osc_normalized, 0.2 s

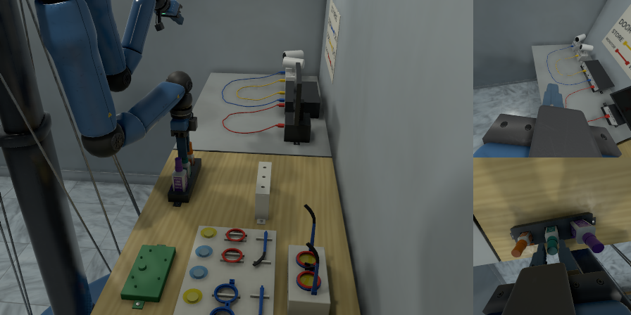R 308 62 120, 0 0 -100, -29 -96 0, 27. L 354 571 421, 49 65 -58, 80 -61 0, 0. Base. Camera 249 -1133 766, 16 85 -49, 98 -19 0

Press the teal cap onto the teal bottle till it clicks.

[0.000, 0.000, 0.066, 0.000, 0.000, 0.000, 0.42, 0.000, 0.000, 0.000, 0.000, 0.000, 0.000, 1.00, 0.000, 0.000, 0.000]
